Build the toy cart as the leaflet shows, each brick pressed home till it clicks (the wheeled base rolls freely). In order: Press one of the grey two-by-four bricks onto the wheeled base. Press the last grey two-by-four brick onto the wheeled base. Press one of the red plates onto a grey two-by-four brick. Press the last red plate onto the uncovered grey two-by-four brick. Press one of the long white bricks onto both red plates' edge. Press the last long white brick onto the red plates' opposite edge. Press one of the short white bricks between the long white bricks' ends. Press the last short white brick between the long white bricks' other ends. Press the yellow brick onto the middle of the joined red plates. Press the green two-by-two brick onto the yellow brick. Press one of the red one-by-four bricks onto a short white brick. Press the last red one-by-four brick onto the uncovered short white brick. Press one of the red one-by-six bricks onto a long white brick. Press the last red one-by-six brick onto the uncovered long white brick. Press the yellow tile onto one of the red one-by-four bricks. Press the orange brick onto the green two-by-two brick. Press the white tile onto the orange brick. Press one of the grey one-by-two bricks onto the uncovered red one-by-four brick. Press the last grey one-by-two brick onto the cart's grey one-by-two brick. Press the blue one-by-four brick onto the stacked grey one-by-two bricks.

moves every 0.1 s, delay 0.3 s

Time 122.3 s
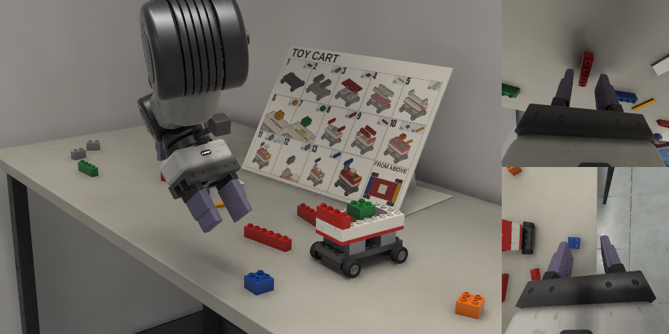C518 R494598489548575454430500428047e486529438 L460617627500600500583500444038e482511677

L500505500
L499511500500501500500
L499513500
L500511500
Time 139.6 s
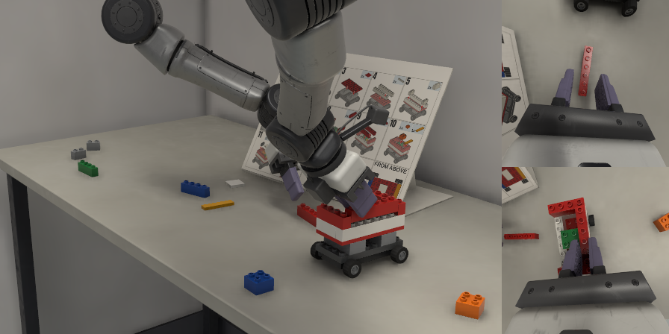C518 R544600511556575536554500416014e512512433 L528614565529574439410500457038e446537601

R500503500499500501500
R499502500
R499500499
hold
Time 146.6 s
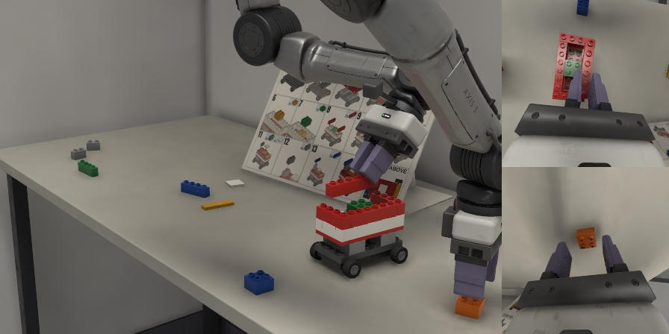C518 R578617477500600500449500414052e530509452 L545593527445576465446500584014e509546595

R500500500
L500502500
L500506500
L500507500
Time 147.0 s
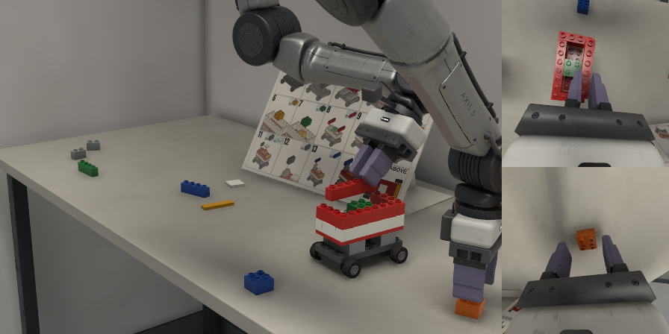C518 R578618477500600500449500414052e530510453 L545594527445576464445500584014e509546595

L499504499
L499502499
L499503500499500501500
L500504500
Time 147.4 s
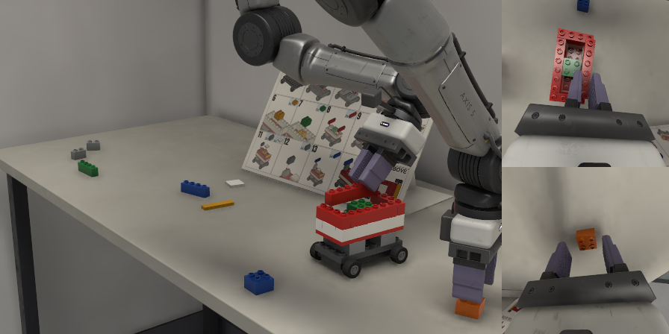C518 R577618477500600500449500414052e530510453 L545596527445576464445500584014e509546595

L501504500499500502500
L501504500
R500500500 L501504500
L500503500
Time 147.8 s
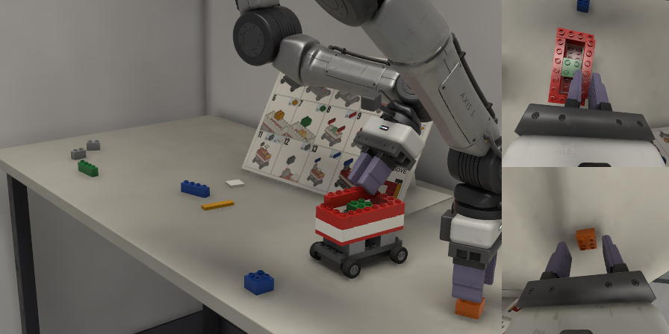C518 R577618477500600500449500414052e530510453 L545598527444574463445500584014e510545594

L500502500
hold
hold
hold
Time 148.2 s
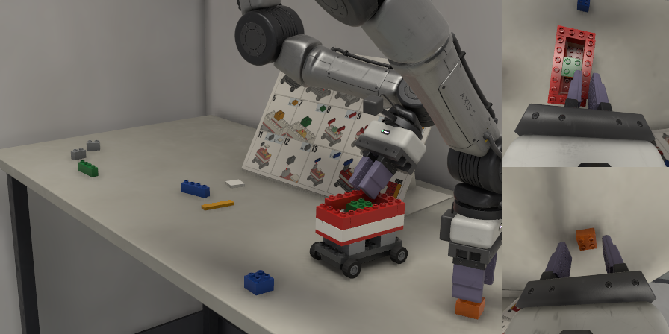C518 R577618477500600500449500414052e530510453 L545599527443574463445500584014e510545594

L500501500
L500503500
L500505500
L500505500
L500504500
hold
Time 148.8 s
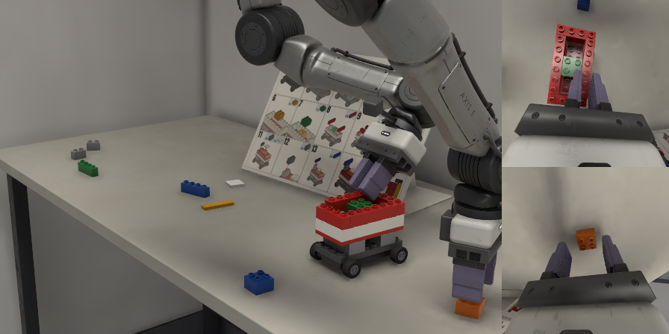C518 R577618477500600500449500414052e530510453 L545600527443574463445500584014e510545593

L499502500
L499500500
hold
L500500500500500500500
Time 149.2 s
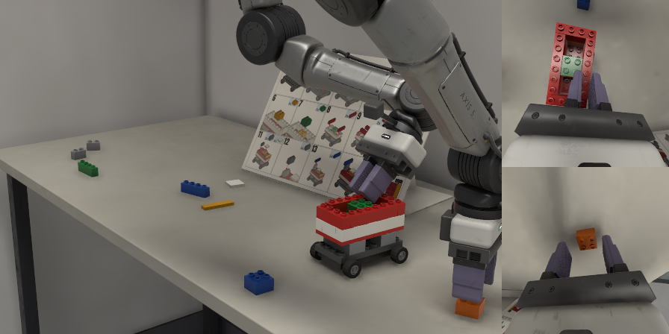C518 R577618477500600500449500414052e530510453 L545601527443573463445500584014e511545593

hold
hold
hold
L500500500500500500514
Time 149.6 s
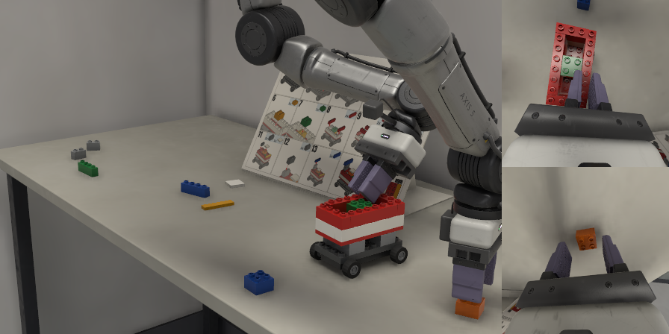C518 R577618477500600500449500414052e530510453 L545601527443573463445500584014e510545593

hold
hold
hold
hold
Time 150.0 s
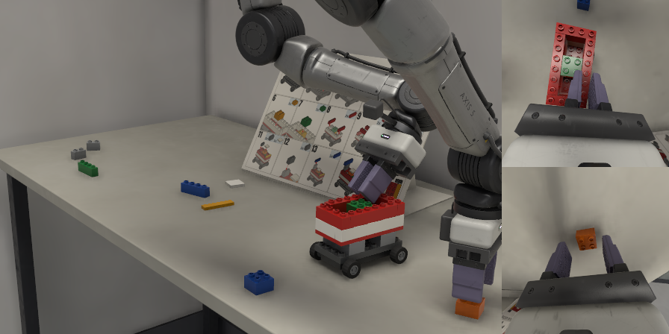C518 R577618477500600500449500414052e530510453 L545601527443573463445500584014e510545593

hold
L500497500
L500491500
L500488500
L500488500
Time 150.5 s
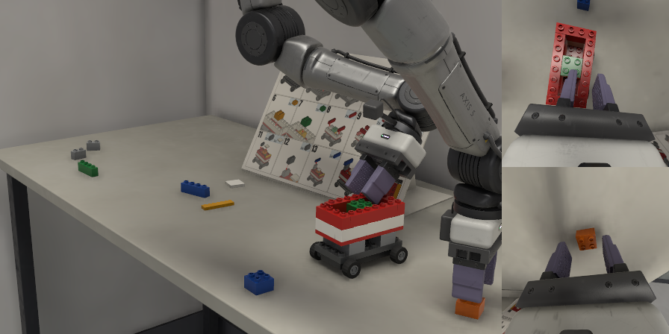C518 R577618477500600500449500414052e530510453 L545601527443573463445500584028e510545593

L494491500
L483495499500500499500
L476499498
L478502498
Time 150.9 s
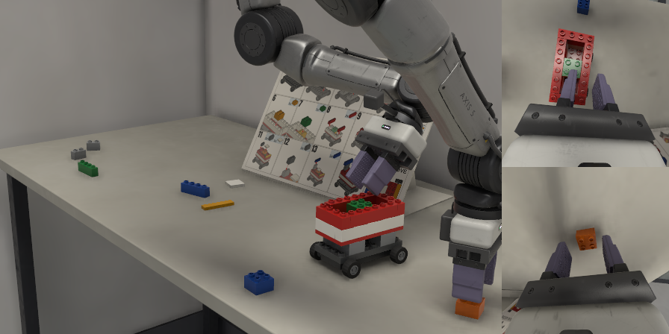C518 R577618477500600500449500414052e530510453 L545596527443573463445500584028e509546594

L486504498
L494506499501500500500
L498510500
L500513500
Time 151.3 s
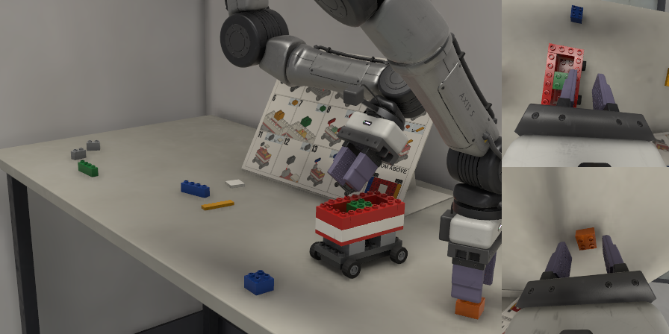C518 R577618477500600500449500414052e530510453 L536596526444574463445500584028e502547596

L501512501
hold
L498505501501500500500
L497498500
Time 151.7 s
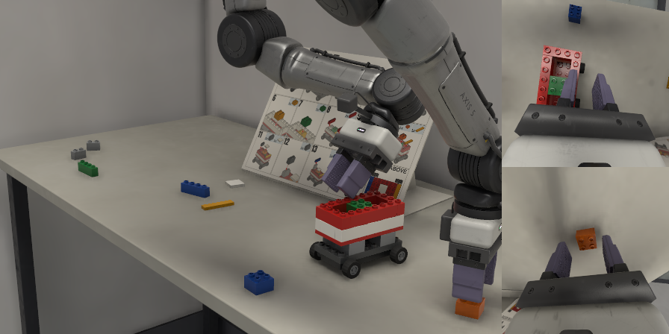C518 R578618477500600500449500414052e530510453 L536599526444574463445500584027e502547595

L498495500
L499495500
L500498500
hold
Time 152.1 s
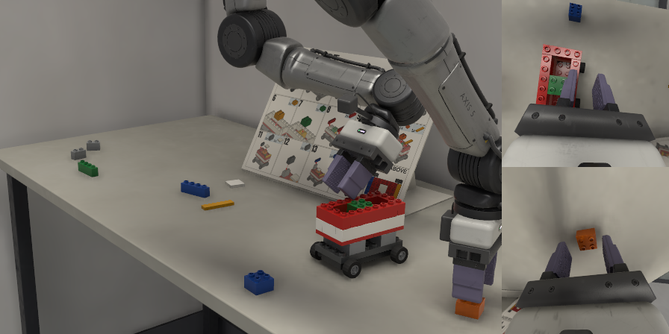C518 R577618477500600500449500414052e530510452 L535598526444574463445500584028e501547596

hold
L499491502500500500508
L494484506501500499500
L480485521504501494500
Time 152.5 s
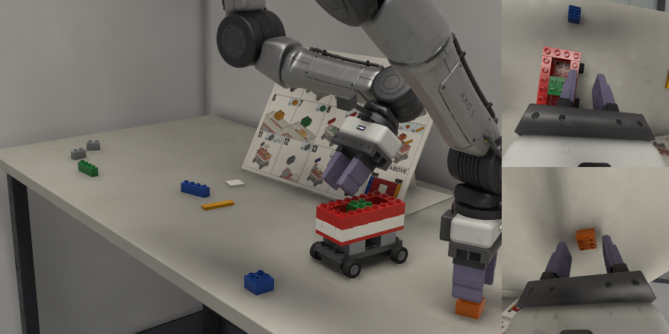C518 R577618477500600500449500414052e530510452 L535597526444574464445500584028e501547596

L466490537506501490500
L457498547509501487500
L456505549510502484500
L456510549510502483500
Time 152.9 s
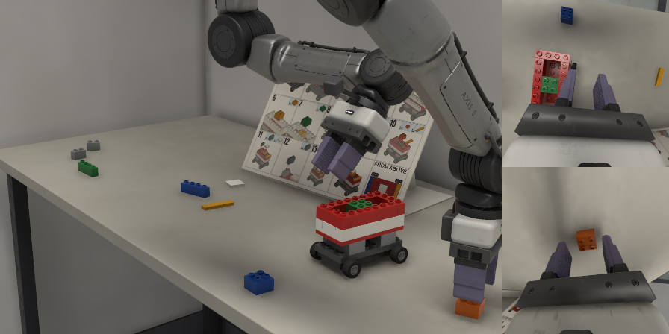C518 R578617476500600500449500414052e530510452 L528591535450580468446500584036e492548606

L456514550510502484500
L456518549511502484500
L458521547510502483500e463474544
L461526545510501483500e467473538
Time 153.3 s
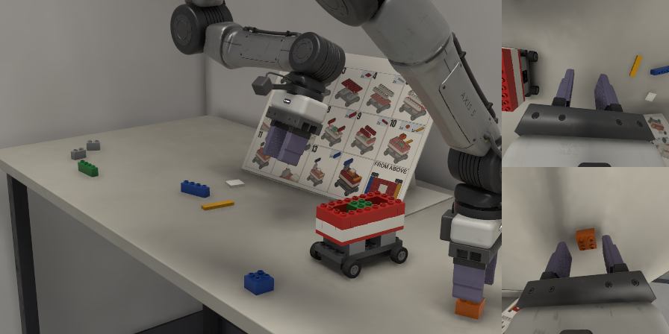C518 R577618477500600500449500414052e530510452 L511594553468593480448500585036e477545623

L464532542509501485500
L471535531506501490500
L480535520503501494500
L492528510
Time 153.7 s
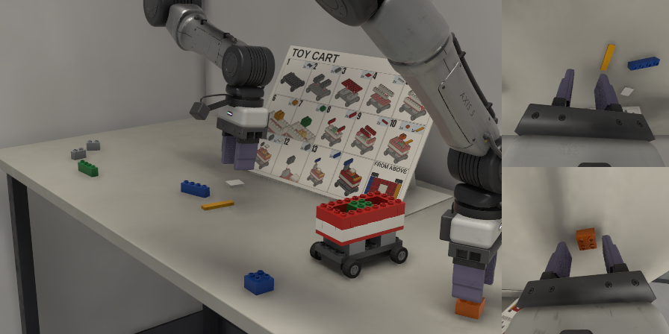C518 R577618477500600500449500414052e529510453 L493604574492600496450500586036e460534642

L498518504
L500509500
hold
hold
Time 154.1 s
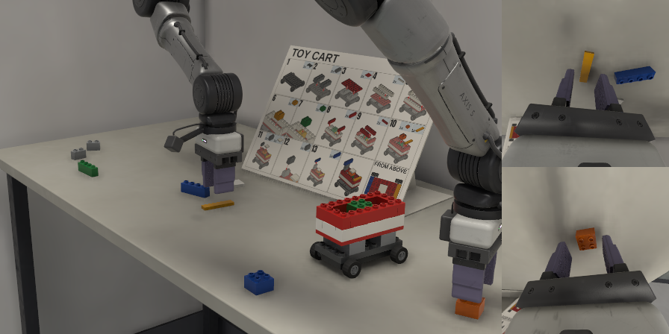C518 R577618477500600500449500414052e530510453 L486618581500600500451500587036e454530645

hold
L500506500
L499511500
L500512500
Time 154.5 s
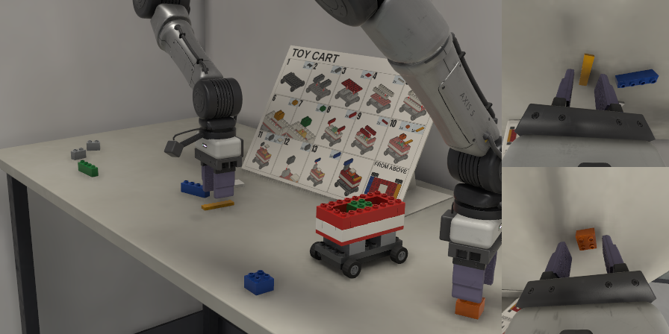C518 R577618477500600500449500414052e530510453 L486619581500600500451500587036e454531644

L500510500
L500508500
L500506500
L500504500
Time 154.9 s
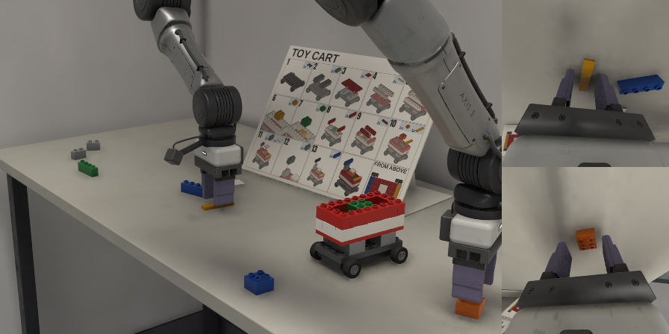C518 R577618477500600500449500414052e530510453 L486623581500600500451500587036e455532642

hold
hold
hold
L500499500500500500464
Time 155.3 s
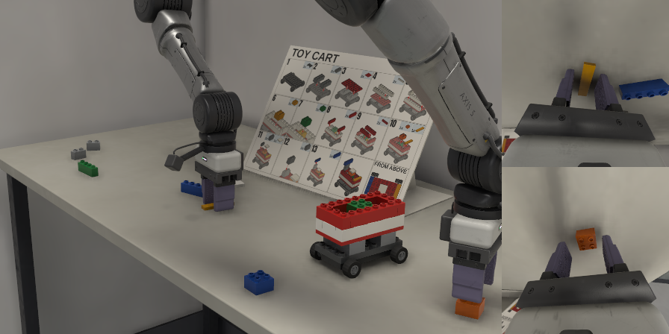C518 R577618477500600500449500414052e530510453 L486626581500600500451500587036e455533641

hold
hold
hold
hold
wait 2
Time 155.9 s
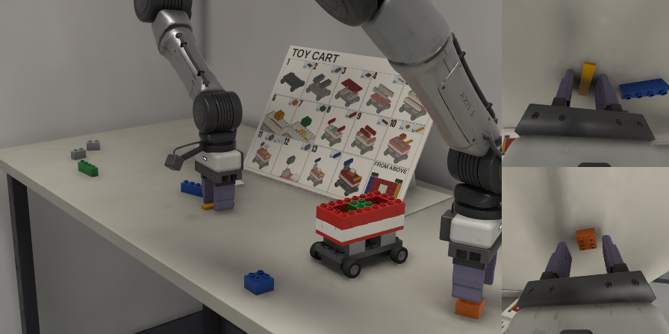C518 R577618477500600500449500414052e530510453 L486625581500600500451500587036e455533641

hold
L500495500
L500487500e500497507
L506474496501505500500e505497510
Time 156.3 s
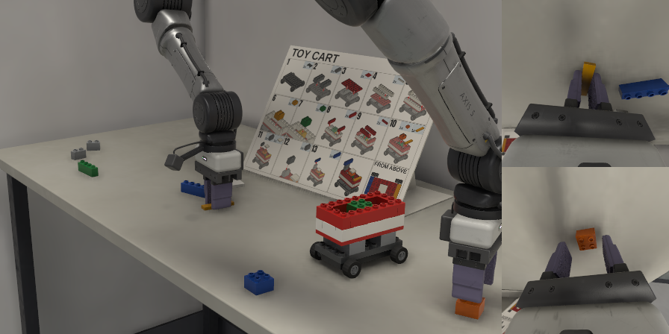C518 R577618477500600500449500414052e530510453 L486625581500600500451500587015e455533641

L516461488501513500500e513500510
L527457480500521500500
L535461474500527500500
L539467470500529500500
